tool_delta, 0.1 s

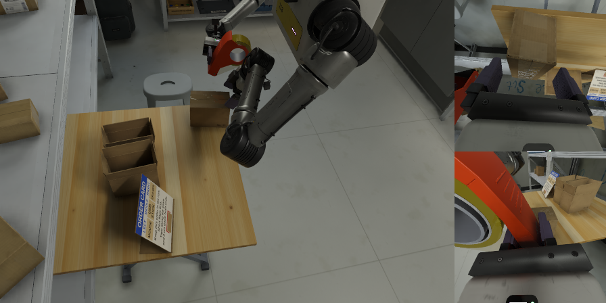R 12 797 1026, -1 -2 -100, -99 -13 1, 30. L 72 840 888, -50 86 -2, 3 0 -100, 94. Base. Camera 1079, 6 80 60, 100 -7 0

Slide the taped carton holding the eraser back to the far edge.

R501500500500499501470 L501500502500500500500 B500500500
